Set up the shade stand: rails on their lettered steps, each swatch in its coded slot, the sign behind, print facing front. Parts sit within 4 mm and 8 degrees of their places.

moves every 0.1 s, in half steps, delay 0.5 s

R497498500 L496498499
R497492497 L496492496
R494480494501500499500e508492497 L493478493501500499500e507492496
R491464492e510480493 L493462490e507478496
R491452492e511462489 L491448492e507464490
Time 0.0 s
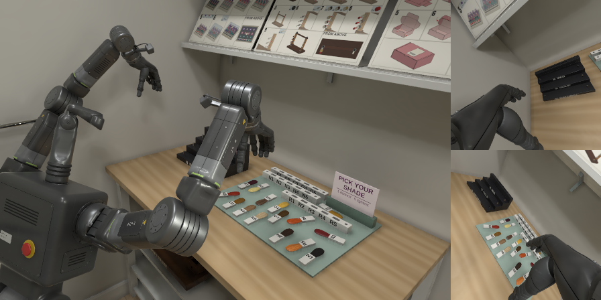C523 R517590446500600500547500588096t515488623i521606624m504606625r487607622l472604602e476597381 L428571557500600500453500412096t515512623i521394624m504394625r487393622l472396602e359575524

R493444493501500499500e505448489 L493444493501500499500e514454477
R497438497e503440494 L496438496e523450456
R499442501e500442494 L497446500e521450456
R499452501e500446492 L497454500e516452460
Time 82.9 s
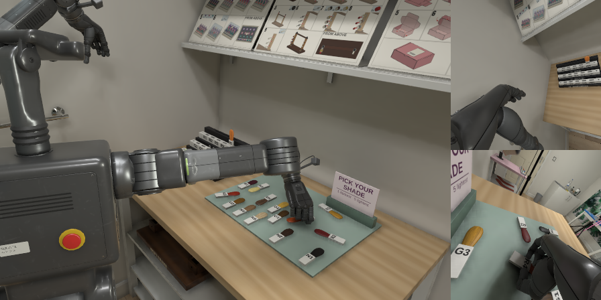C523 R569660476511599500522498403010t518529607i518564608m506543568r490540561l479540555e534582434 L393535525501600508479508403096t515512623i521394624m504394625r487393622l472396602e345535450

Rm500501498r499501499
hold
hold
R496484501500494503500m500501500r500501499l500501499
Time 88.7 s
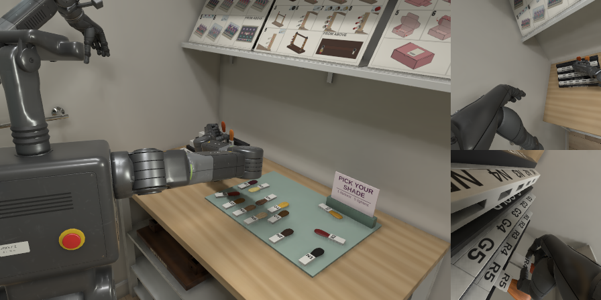C523 R503623586578500563437502578010t517529607i518564608m506545563r490543556l478542551e517603470 L394535525501600508479508403096t515512623i521394624m504394625r487393622l472396602e345535450

hold
hold
hold
R500498500504500501500
R500502500506500503500
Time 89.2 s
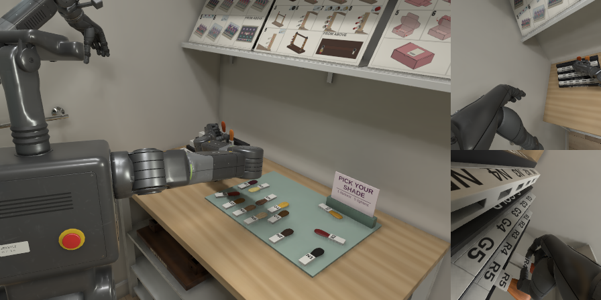C523 R503623586578500563437502578010t517529607i518564608m506545563r490543556l478542551e517603470 L393535525501600508479508403096t515512623i521394624m504394625r487393622l472396602e345535450

R500504500
R499504499501502501500
R497504497
R497506497501504501500
R499506499500506503500
R499506499497506503500
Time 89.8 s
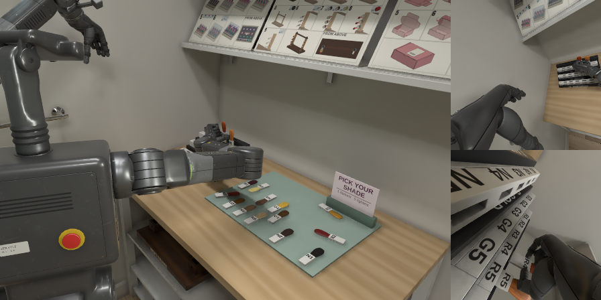C523 R503624586578500563437500578010t517529607i518564608m506545563r490543556l478542551e517603470 L393535525501600508479508403096t515512623i521394624m504394625r487393622l472396602e345535450

R500506500496508504500
R500506500496508504500
R500508500497508506500
R499508499497506506500
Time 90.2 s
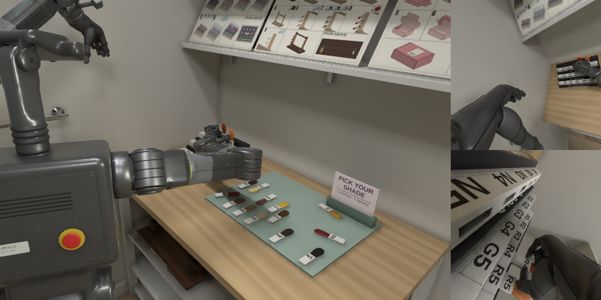C523 R503625586579500562438498579010t517529607i518564608m506545563r490543556l478542551e516604470 L393535525501600508479508403096t515512623i521394624m504394625r487393622l472396602e345535450

R499508499497504506500
R501506499497502503500t501505497i501493497
R500504497t500502499i500497499
R499502496499500501500t500499500i500501500
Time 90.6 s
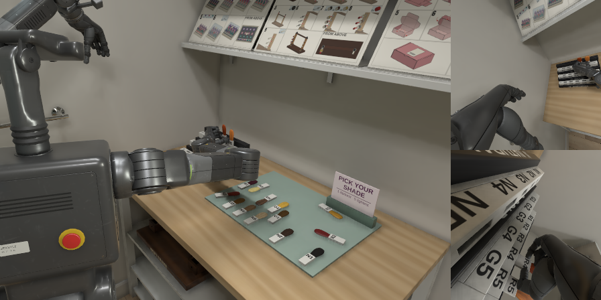C523 R504627586582504557443499582010t517529607i518564608m506545563r490543556l478542551e515605472 L393535525501600508479508403096t515512623i521394624m504394625r487393622l472396602e345535450

R496498496
Rt499498500i500502500
R497496497t500497500i500502500
R497496497t500496500i500503500
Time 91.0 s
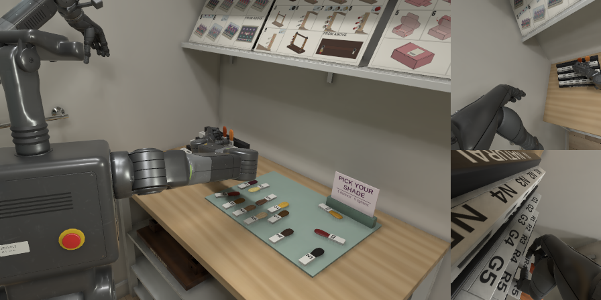C523 R504630586583508555445498584010t517529607i518564608m506545563r490543556l478542551e514606473 L393535525501600508479508403096t515512623i521394624m504394625r487393622l472396602e345535450

R494496494t500498500i499503500m500499504r500498503l500498503
R491494492m500498507r500497504l500499503
Rm500498507r500498506l501498506
Rm500500506l501500504
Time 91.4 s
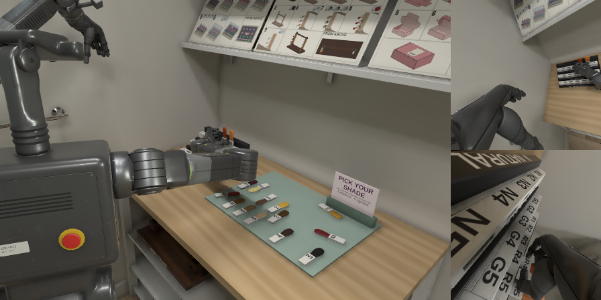C523 R504630586583509555445499584012t517528607i518565608m506545563r490543556l478542551e514606473 L393535525501600508479508403096t515512623i521394624m504394625r487393622l472396602e345535450

Rm500500505l500500503
Rr500500502l500500502
Rm500500502r500500502
R494496492r500500502
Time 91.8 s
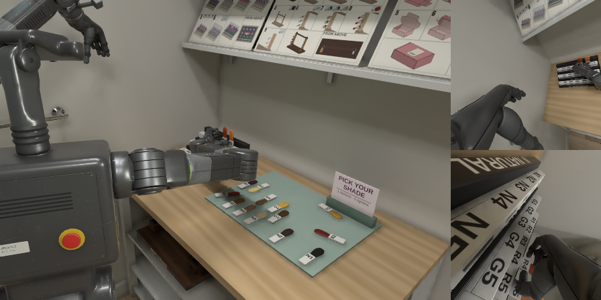C523 R503630586583509555445499584017t517525607i517569608m506544566r490541559l478541553e514606473 L393535525501600508479508403096t515512623i521394624m504394625r487393622l472396602e345535450

R480490480499500501500r500500502l500500501
R474486461494502509500
R476484435488506521500
R489486414479508536500l501499501
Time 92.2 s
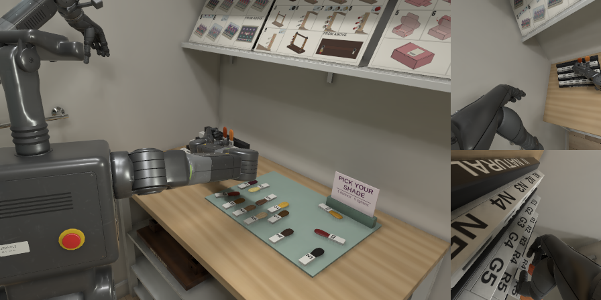C523 R503630585583509555445499584016t517525607i517569608m506543574r490540563l478540557e514606473 L393535525501600508479508403096t515512623i521394624m504394625r487393622l472396602e345535450

R499486401472508548500
R504486401470510554500
R507486404470510557500
R506488411470510557500
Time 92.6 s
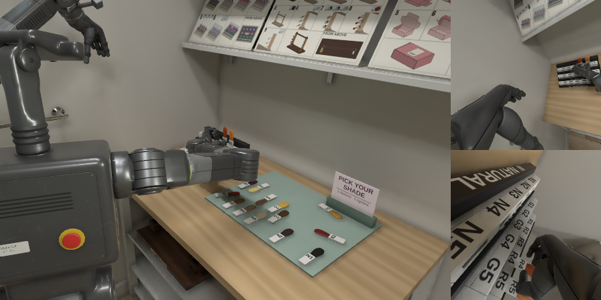C523 R500629582583511554445499584016t517525607i517569608m506543574r490540566l478540559e515605472 L393536525501600508479508403096t515512623i521394624m504394625r487393622l472396602e345535450

R509490414470512560500
R507492418471512561500
R509494419474510561500
R510500418474510561500e520456419
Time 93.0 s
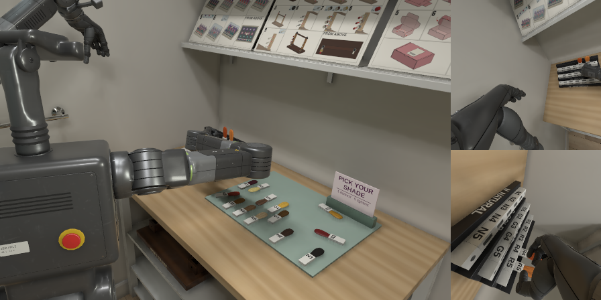C523 R499628564578543546450498587016t517525607i517569608m506543574r490540566l479539560e524597462 L393535525501600508479508403096t515512623i521394624m504394625r487393622l472396602e345535450

R512508419475510563500e514462419
R510520421475510563500e510466421
R512536425478510563500e506470425
R512552431478510563500e503480436
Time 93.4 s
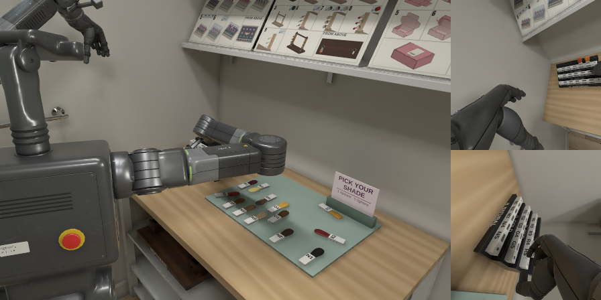C523 R500629546557577528457498590016t517525607i517569608m506543574r490540566l479539560e530587449 L393535525501600508479508403096t515512623i521394624m504394625r487393622l472396602e345535450

R513566443482512561500e502498455
R512572456485510553500
R508574466488508544500
R505564474491506533500
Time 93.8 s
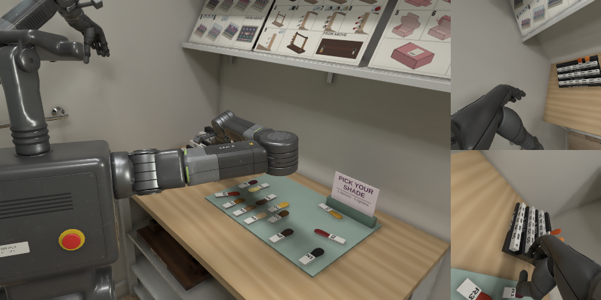C523 R501632530521597511464498593016t517525607i517569608m506543574r490540566l479539560e534579433 L393535525501600508479508403096t515512623i521394624m504394625r487393622l472396602e345535450

R501546487496504518500
R499526496499502507500
R499512499
R499502499
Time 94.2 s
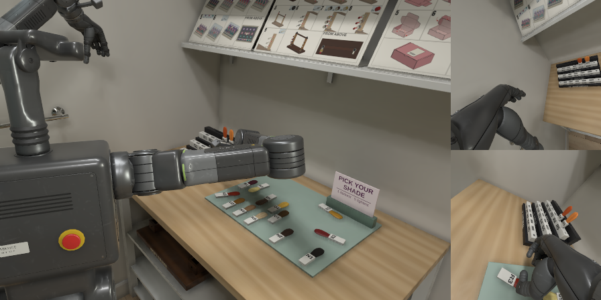C523 R502644518482598498471497596016t517525607i517569608m506543574r490540566l479539560e534577423 L393535525501600508479508403096t515512623i521394624m504394625r487393622l472396602e345536450

hold
hold
hold
hold
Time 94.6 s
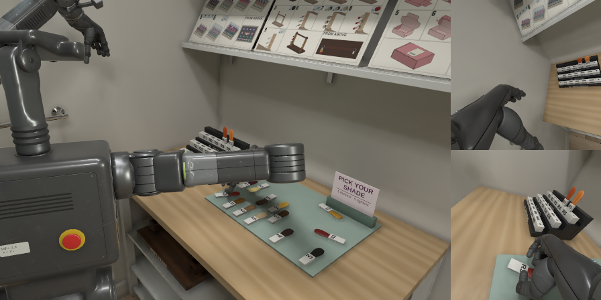C523 R502654514467594494475497597016t517525607i517569608m506543574r490540566l479539560e535581423 L394535525501600508479508403096t515512623i521394624m504394625r487393622l472396602e345535450

R497498500
hold
R497498500
R497498500
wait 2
R497508497499500501500
R497518497
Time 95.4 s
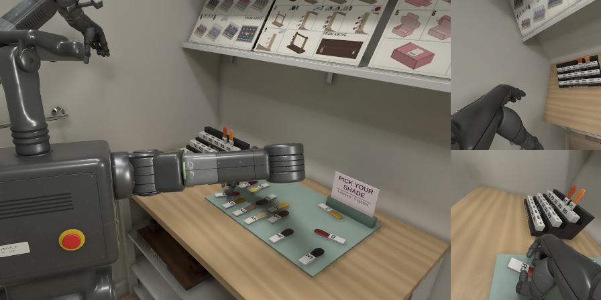C523 R502655515467594494475497597016t517525607i517569608m506543574r490540566l479539560e535581423 L393535525501600508479508403096t515512623i521394624m504394625r487393622l472396602e345535450

R499522499
R499518499
R499514499
R499510499
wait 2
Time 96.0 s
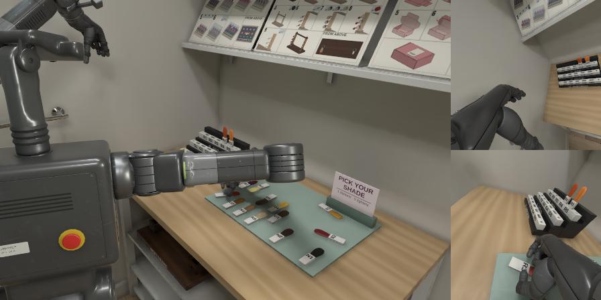C523 R502657514466594494475497597016t517525607i517569608m506543574r490540566l479539560e535581424 L393535525501600508479508403096t515512623i521394624m504394625r487393622l472396602e345535450

hold
Rt501505500i501494500
hold
Ri501494500
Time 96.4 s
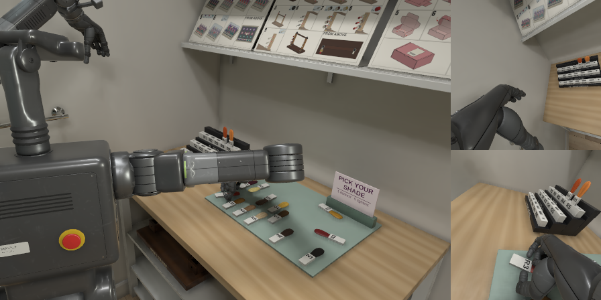C523 R502661514466594494475498597016t517525607i517569608m506543574r490540566l479539560e535582426 L393535525501600508479508403096t515512623i521394624m504394625r487393622l472396602e345535450

Rt500498499i500499499
Rt500500499i500497498m500500499r500500499l500500499
Rt500504498i501495497m500500497r500500497l500500497
Rt500507497i501494497l501500497
Rt500506498m500500497r500500497
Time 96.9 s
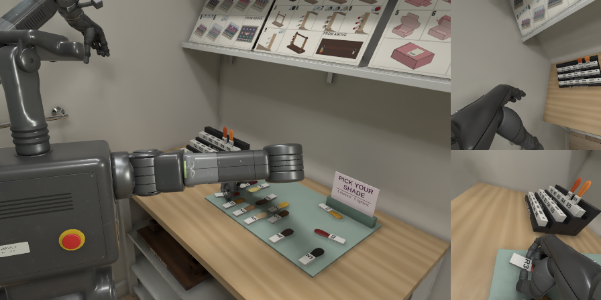C523 R502661514466594494475497597011t517528607i518565608m506543574r490540566l479539560e535582426 L393535525501600508479508403096t515512623i521394624m504394625r487393622l472396602e345535450

R499494499t501507498i501493498m500500497r500500497l501501497
R499490499m500500497
R499484499i501492497m500500497r500500497l500500498
R497478500t500506497m500500497r500500497l500500498
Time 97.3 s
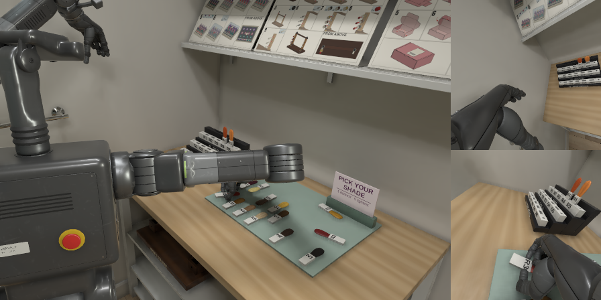C523 R502661514466594494475498597011t517528606i518563607m506543573r490540565l479539559e535582426 L393535525501600508479508403096t515512623i521394624m504394625r487393622l472396602e345535450

R497474500
R499474499m500500497r500501498l500501498
R499478499
hold
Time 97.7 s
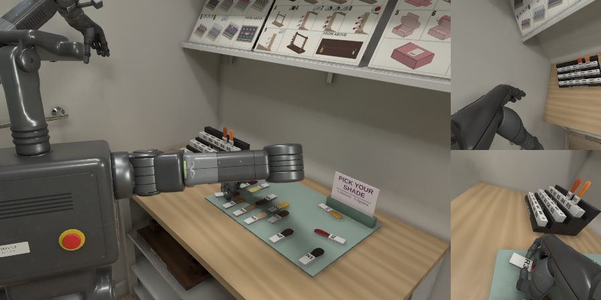C523 R502660514466594494475498597010t518529607i518563608m506543569r490540561l479540555e535582425 L393535525501600508479508403096t515512623i521394624m504394625r487393622l472396602e345535450

Rm500501498r499501499l500501499
hold
hold
R496482510501498496500m500501500r500501499
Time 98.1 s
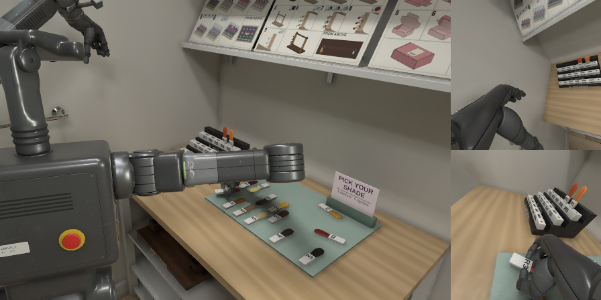C523 R502656514466594494475497597010t518529607i518563608m506544566r490540558l479540553e535581424 L393535525501600508479508403096t515512623i521394624m504394625r487393622l472396602e345535450

R493466524503498489500
R487454554507494473500
R481454579509490459500
R477454598515486447500
R477456604518484442500
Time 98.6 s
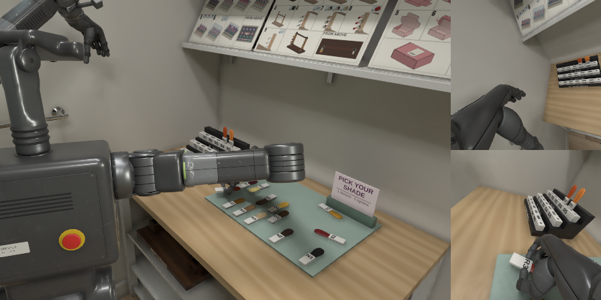C523 R502655514466594493475498597010t518529607i518563608m506544563r490541557l478541551e535581423 L393535525501600508479508403096t515512623i521394624m504394625r487393622l472396602e345535450

R477456601522484437500
R479458594523484436500
R480458589527484437500
R481460585529484439500
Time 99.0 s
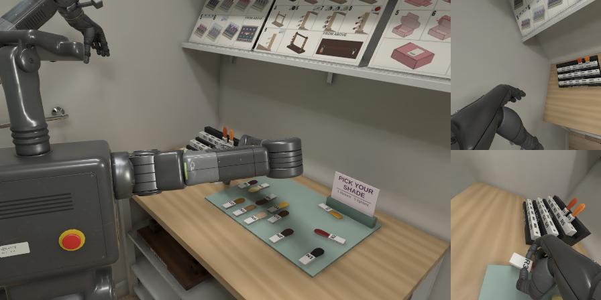C523 R500648524482598496470498595010t518529607i518563608m506545563r490542556l478541551e534580430 L393535525501600508479508403096t515512623i521394624m504394625r487393622l472396602e345535450

R481462585530484437500
R481464585532482439500e466526564
R481464588533482440500e463522561
R483464592533482440500
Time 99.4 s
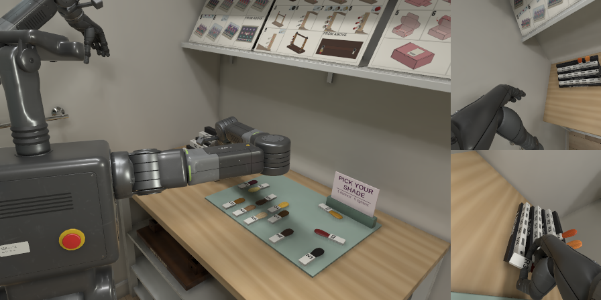C523 R498640545522597510459500591010t518529607i518563608m506545563r490542556l478541551e531587448 L393536525501600508479508403096t515512623i521394624m504394625r487393622l472396602e345535450

R484466594533484443500
R487466596535484447500
R497478586528486457500
R507492571522488469500
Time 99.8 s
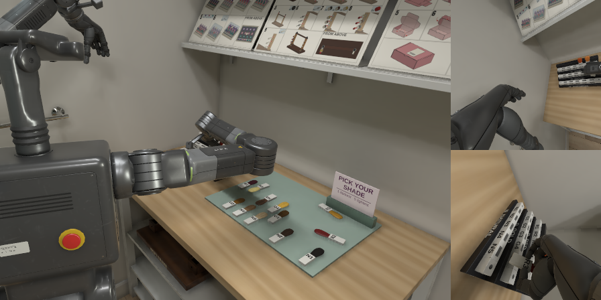C523 R495632563556577532450501586010t518529607i518563608m506545563r490542556l478541551e524594462 L393536525501600508479508403096t515512623i521394624m504394625r487393622l472396602e345535450

R516504546514492480500
R519510524
R514506508
hold
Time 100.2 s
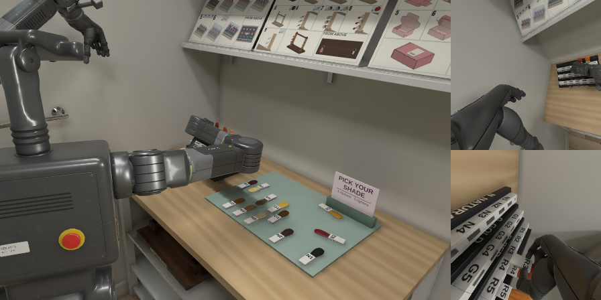C523 R493624583574542553441502581010t518529607i518563608m506545563r490542556l478541551e515599473 L393536525501600508479508403096t515512623i521394624m504394625r487393622l472396602e345535450

hold
hold
R499500499
R500502497
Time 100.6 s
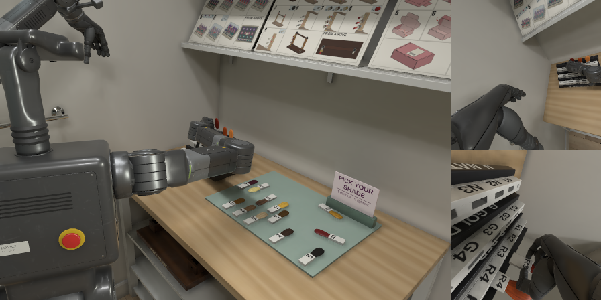C523 R495623594576525560437502578010t518529607i518563608m506545563r490542556l478541551e510602478 L393536525501600508479508403096t515512623i521394624m504394625r487393622l472396602e345535450

R499504496501502499500
R499504496
R497504497500502500500
R499504499500504500500
R499504499500504503500
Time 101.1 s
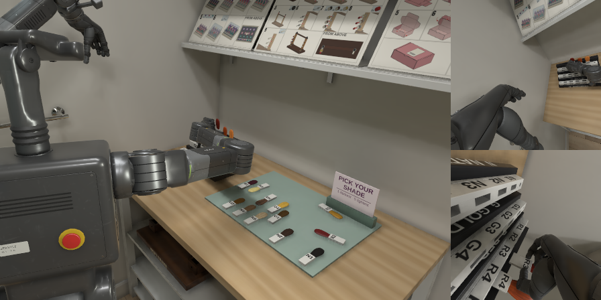C523 R496624595576525560437502578010t518529607i518563608m506545563r490542556l478541551e510602478 L393535525501600508479508403096t515512623i521394624m504394625r487393622l472396602e345535450

R500506500499506504500
R501506499497508506500
R500506500496508504500
R499506499496508504500
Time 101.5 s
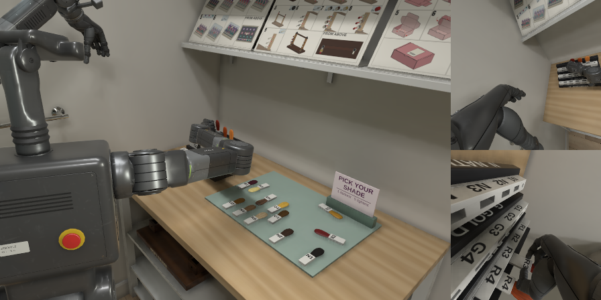C523 R496626595576524560438502578010t518529607i518563608m506545563r490542556l478541551e510603478 L393535525501600508479508403096t515512623i521394624m504394625r487393622l472396602e345535450

R500508500496508504500
R500508500497506506500
R499508499t499506497r500501499
R500506497497500503500t499504498i501495498r500501500
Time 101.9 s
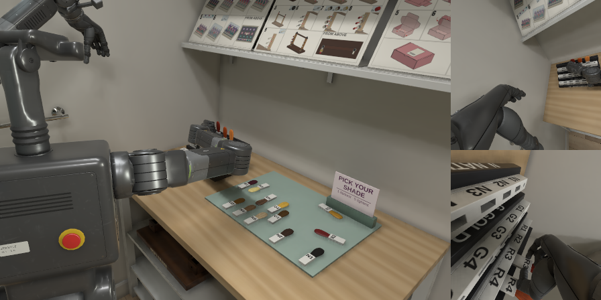C523 R497628595578527556441502581010t518529607i518563608m506545563r490542556l478541551e509604479 L393535525501600508479508403096t515512623i521394624m504394625r487393622l472396602e345535450

R500504497499500501500t500501500i500499500r500499500
R499498496t501499500i500501500r500499500
Rt501498500i500502500
R497496497t500497500i500502500
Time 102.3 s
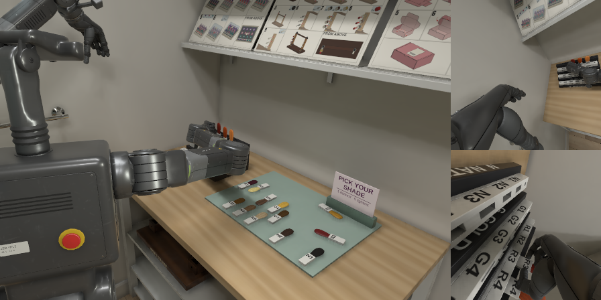C523 R497630595580531552445502584010t518529607i518563608m506545563r490542556l478541551e507605481 L393535525501600508479508403096t515512623i521394624m504394625r487393622l472396602e345535450

R497496497t500497500i500503500m500500501r500500501
R494496494i499504500m500499505r500499504l501498503
R493494493m500500506l500498505e501492501
R493494493i500501499m500500506r500499507l500498504
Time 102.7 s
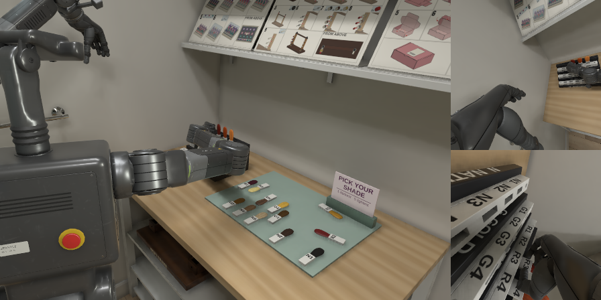C523 R497631595580533551445502584011t517528607i517564608m506545563r490542556l478541551e507605481 L393535525501600508479508403096t515512623i521394624m504394625r487393622l472396602e345535450

R494494494t499500499m500500505
Rm500499504r500500504l501500502
Rm500499503r500500502
Rm500499502r500500502l500500502
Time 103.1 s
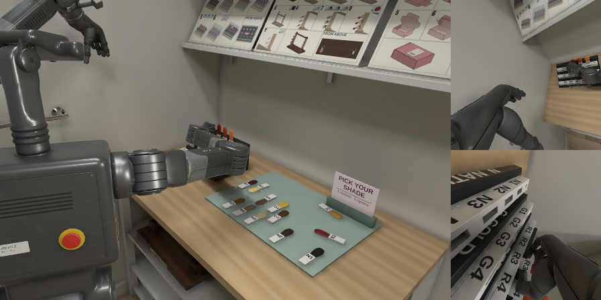C523 R496631595580533551445502584016t518525607i517568608m506545565r490541557l479541552e507605481 L393536525501600508479508403096t515512623i521394624m504394625r487393622l472396602e345535450

Rl500500502
Rm500500501
hold
R500496497l500500501
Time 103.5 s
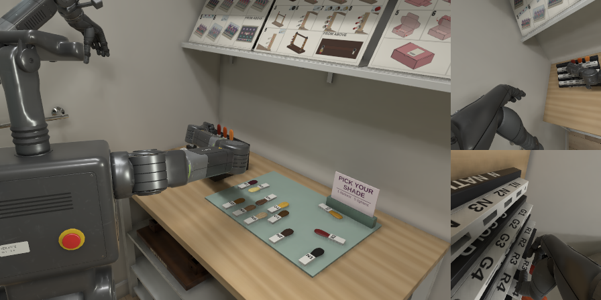C523 R495631594580533551445502584016t517525606i517569607m506544572r490540564l479539556e507604481 L393535525501600508479508403096t515512623i521394624m504394625r487393622l472396602e345535450

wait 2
R499496496
hold
R499496496
R490494485
R481490468
R498492439
R527500415
R558508395
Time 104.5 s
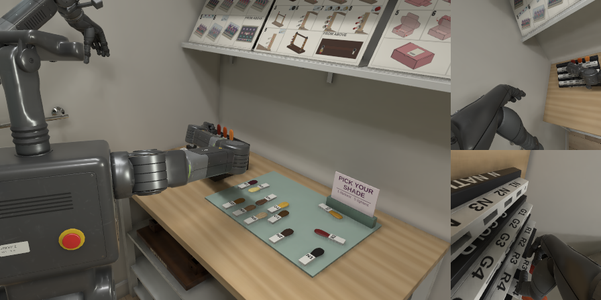C523 R496631594580533551445502584016t517525606i517569607m506544574r490540566l478539560e507604481 L393535525501600508479508403096t515512623i521394624m504394625r487393622l472396602e345535450

R572514386
R579516379
R578514380
R580514380
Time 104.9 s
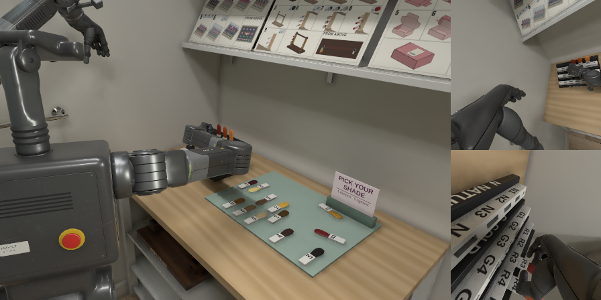C523 R494630588579533551445502584016t517525606i517569607m506544574r490540566l478539560e510603478 L393536525501600508479508403096t515512623i521394624m504394625r487393622l472396602e345535450

R578516383500502500500
R572514392496518504500
R565512404495538511500e509468453
R553508426492554517500
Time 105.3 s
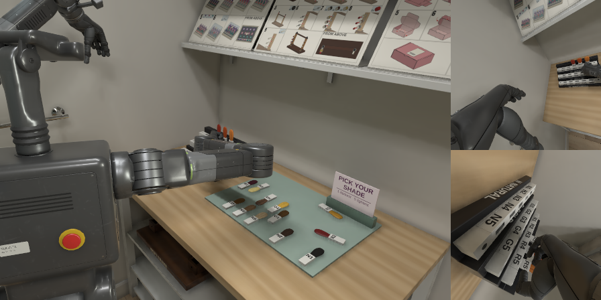C523 R507633567579532552445502584016t517525606i517569607m506544574r490540566l478539560e525596459 L394535525501600508479508403096t515512623i521394624m504394625r487393622l472396602e345535450

R544506440495562520500
R536504451495566520500
R533502454497568523500
R533502457500568523500
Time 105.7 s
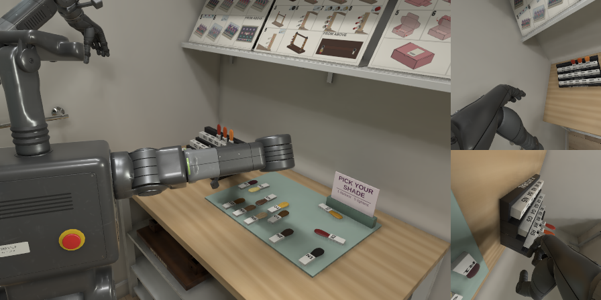C523 R523636544581533548448502585016t517525606i517569607m506544574r490540566l478539560e532582441 L393535525501600508479508403096t515512623i521394624m504394625r487393622l472396602e345536450

R535502459502568521500
R533500460505568521500
R533500460507568521500
R532500461509566520500
